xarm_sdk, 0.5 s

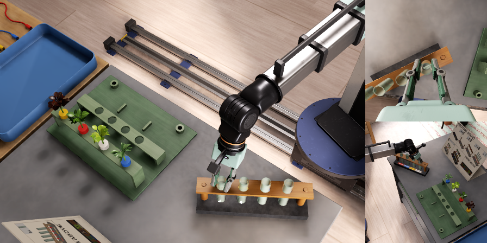R 833 165 129, 33 19 -93, 50 -87 0, 25. Base. Camera 1137 563 1164, -26 -50 -83, -85 53 -5
arm.set_servo_cartesian([832.5, 164.6, 128.9, -180.0, -22.1, 29.9])
arm.set_gripper_position(218)
base.move(0.0, 0.0, 0.0)

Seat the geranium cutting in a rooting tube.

arm.set_servo_cartesian([832.5, 164.6, 139.9, -179.9, -21.9, 29.9])
arm.set_gripper_position(353)
